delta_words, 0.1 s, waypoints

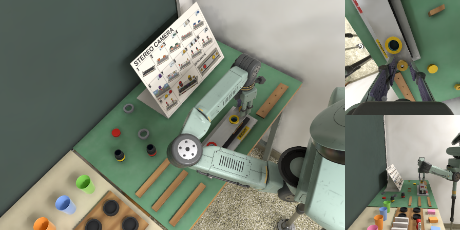R 152 1094 716, 0 100 0, -44 0 90, 35. Base. Camera 2007, -10 84 54, 99 11 0

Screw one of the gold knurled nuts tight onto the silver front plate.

R ccw 52 B500500500
